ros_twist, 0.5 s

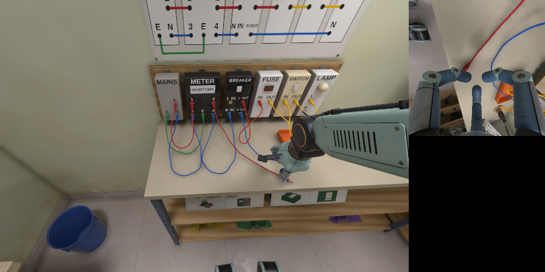R 375 -82 66, 30 -17 -94, 81 -47 34, 22, tips 0 -19 132, 16 9 132, -16 9 132. Base. Camera 75 205 535, 70 -4 -72, -6 -100 0

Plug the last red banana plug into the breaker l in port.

twist: {linear: {x: -0.003, y: -0.005, z: -0.003}, angular: {x: 0.00, y: 0.00, z: -0.70}}
gripper: {position: 0.022}
thumb: {thumb_x: 0.000, thumb_y: 0.000, thumb_z: 0.000}
index: {index_x: 0.000, index_y: 0.000, index_z: 0.000}
middle: {middle_x: 0.000, middle_y: 0.000, middle_z: 0.000}
cmd_vel: {linear: {x: 0.000, y: 0.000}, angular: {z: 0.000}}
